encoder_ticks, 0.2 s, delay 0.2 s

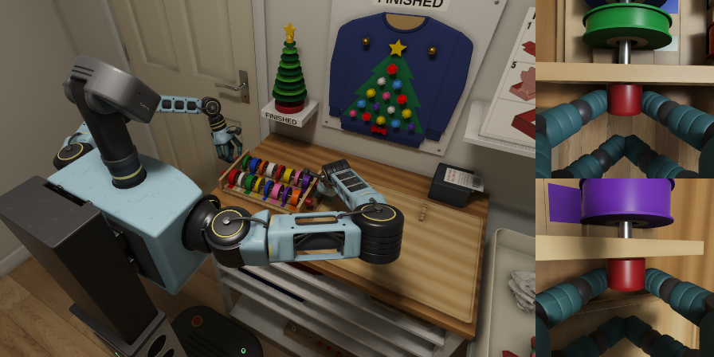R joints 99 66 -117 106 -102 36 -141, 560 -248 38, 51 29 -81, 84 4 54, 19, tips 19 -17 130, 19 19 131, -19 5 127, -19 -5 126. L joints 97 36 -112 79 -60 63 -144, 542 128 38, -4 -37 -93, -100 -5 6, 17, tips 18 16 130, 19 -17 130, -19 -5 130, -19 5 130. Torso joints 638. Base. Camera -219 -510 802, 63 40 -66, 51 -86 -4
3176,2797,721,3258,892,2459,443,19,19,-17,130,19,19,131,-19,5,127,-19,-5,126,3151,2459,774,2941,1361,2762,408,17,18,16,130,19,-17,130,-19,-5,130,-19,5,130,638,0,0,2048

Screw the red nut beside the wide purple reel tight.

3169,2584,763,2922,1301,2804,220,4,19,9,117,19,-21,106,-19,-21,108,-19,20,109,3241,2600,643,3291,819,2439,776,2,19,-9,118,20,22,104,-19,29,102,-19,-30,102,639,0,0,2048
